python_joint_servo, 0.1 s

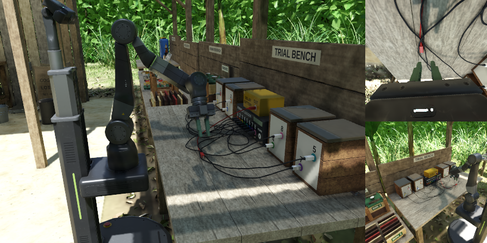R joints 7 15 109 -30 54 96, 413 -190 96, 4 -42 -91, 100 8 1, 23. Torso joints 325. Base. Camera 151 -1291 512, 15 94 -30, 99 -17 -3
arm.servo_j([0.118, 0.261, 1.902, -0.529, 0.947, 1.678])
arm.gripper.move(0.023)
torso.move(0.325)
base.move(0.000, 0.000, 0.000)

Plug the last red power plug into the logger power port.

arm.servo_j([0.142, 0.298, 1.942, -0.551, 0.922, 1.783])
